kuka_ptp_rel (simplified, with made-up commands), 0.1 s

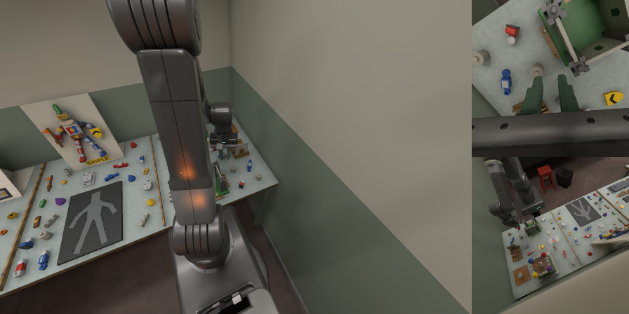R joints 19 29 111 0 42 4, 366 -177 158, -4 2 -100, 39 92 0, 20. Torso joints 487. Base. Camera -99 -31 743, 58 -25 -77, -39 -92 0

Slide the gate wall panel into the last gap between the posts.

PTP_REL {A1 1.66, A2 1.73, A3 -2.91, A4 0.83, A5 1.83, A6 4.38}
GRIP(23.0)
